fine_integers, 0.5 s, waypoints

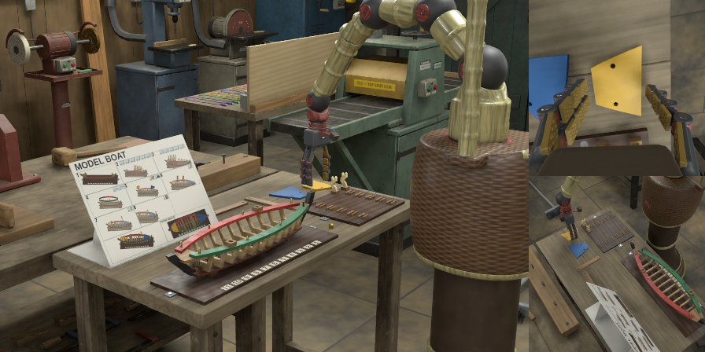R 691 -157 26, 0 0 -100, -11 -99 0, 84. Camera -837 1945 828, 62 -73 -29, -77 -64 0
69134,-15706,2571,-31331,1682,10,8413

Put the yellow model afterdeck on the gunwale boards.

69653,-15802,954,-31336,1558,2,8413
